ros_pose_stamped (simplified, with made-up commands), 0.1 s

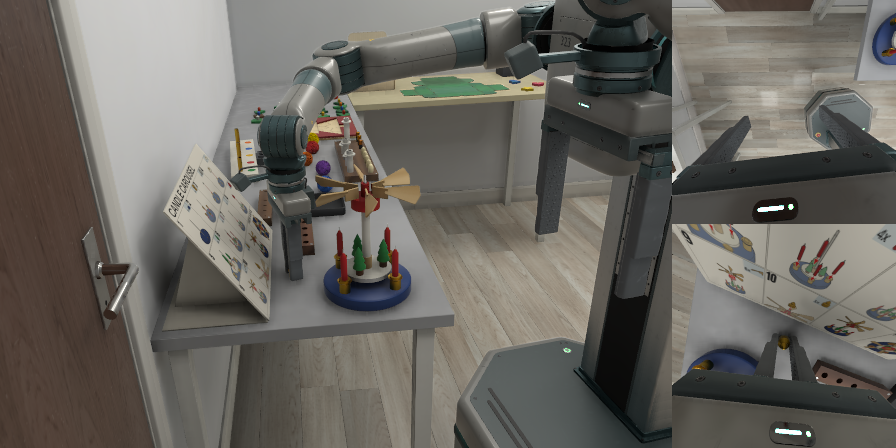R 657 -44 14, 0 0 -100, 12 -99 0, 21. L 414 441 260, 0 0 -100, 0 -100 0, 128. Base. Camera 766 892 541, -18 -89 -42, -97 22 -4
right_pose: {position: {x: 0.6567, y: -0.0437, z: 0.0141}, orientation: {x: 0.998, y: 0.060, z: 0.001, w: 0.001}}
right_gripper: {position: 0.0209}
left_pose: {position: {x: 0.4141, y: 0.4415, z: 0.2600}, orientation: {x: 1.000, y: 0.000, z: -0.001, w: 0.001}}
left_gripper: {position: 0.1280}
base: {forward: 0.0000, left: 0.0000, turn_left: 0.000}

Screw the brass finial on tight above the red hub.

right_pose: {position: {x: 0.6588, y: -0.0391, z: 0.0390}, orientation: {x: 0.997, y: 0.077, z: 0.000, w: 0.001}}
right_gripper: {position: 0.0161}
left_pose: {position: {x: 0.4141, y: 0.4415, z: 0.2599}, orientation: {x: 1.000, y: 0.000, z: -0.001, w: 0.000}}
base: {forward: 0.0002, left: 0.0001, turn_left: 0.000}
